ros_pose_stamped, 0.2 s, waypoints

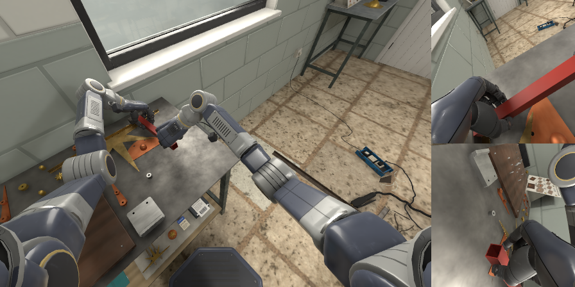R 518 182 79, 36 35 -87, -70 71 0, 13, tips 15 22 124, 16 55 125, 7 45 63, -11 43 56, -22 42 51. L 646 303 51, -13 -11 -99, -72 69 1, 22, tips 15 -29 124, 21 -65 126, 4 -65 125, -13 -65 122, -27 -65 110. Base. Head 0 53. Camera 110 2 622, 60 0 -80, 0 -100 0
right_pose: {position: {x: 0.5182, y: 0.1821, z: 0.0791}, orientation: {x: -0.368, y: 0.893, z: 0.098, w: 0.239}}
right_gripper: {position: 0.0131}
right_thumb: {thumb_x: 0.0148, thumb_y: 0.0219, thumb_z: 0.1245}
right_index: {index_x: 0.0161, index_y: 0.0552, index_z: 0.1255}
right_middle: {middle_x: 0.0067, middle_y: 0.0448, middle_z: 0.0630}
right_ring: {ring_x: -0.0106, ring_y: 0.0431, ring_z: 0.0558}
right_little: {little_x: -0.0220, little_y: 0.0417, little_z: 0.0507}
left_pose: {position: {x: 0.6456, y: 0.3033, z: 0.0512}, orientation: {x: 0.392, y: -0.916, z: 0.028, w: 0.080}}
left_gripper: {position: 0.0217}
left_thumb: {thumb_x: 0.0153, thumb_y: -0.0285, thumb_z: 0.1244}
left_index: {index_x: 0.0209, index_y: -0.0650, index_z: 0.1256}
left_middle: {middle_x: 0.0042, middle_y: -0.0655, middle_z: 0.1255}
left_ring: {ring_x: -0.0126, ring_y: -0.0653, ring_z: 0.1219}
left_little: {little_x: -0.0274, little_y: -0.0646, little_z: 0.1095}
base: {forward: 0.0000, left: 0.0000, turn_left: 0.000}
head: {pan: 0.001, tilt: 0.920}

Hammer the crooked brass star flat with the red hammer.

right_pose: {position: {x: 0.5143, y: 0.1856, z: 0.0803}, orientation: {x: -0.366, y: 0.894, z: 0.096, w: 0.240}}
right_gripper: {position: 0.0000}
right_thumb: {thumb_x: 0.0204, thumb_y: 0.0577, thumb_z: 0.1115}
right_index: {index_x: 0.0232, index_y: 0.0240, index_z: 0.1084}
right_ring: {ring_x: -0.0108, ring_y: 0.0433, ring_z: 0.0553}
right_little: {little_x: -0.0215, little_y: 0.0413, little_z: 0.0511}
left_pose: {position: {x: 0.6423, y: 0.3086, z: 0.0607}, orientation: {x: 0.392, y: -0.916, z: 0.028, w: 0.080}}
left_gripper: {position: 0.0044}
left_thumb: {thumb_x: 0.0184, thumb_y: -0.0610, thumb_z: 0.1107}
left_index: {index_x: 0.0199, index_y: -0.0464, index_z: 0.1191}
left_middle: {middle_x: 0.0041, middle_y: -0.0552, middle_z: 0.1210}
left_ring: {ring_x: -0.0126, ring_y: -0.0609, ring_z: 0.1204}
left_little: {little_x: -0.0275, little_y: -0.0616, little_z: 0.1085}
base: {forward: 0.0003, left: 0.0001, turn_left: -0.001}
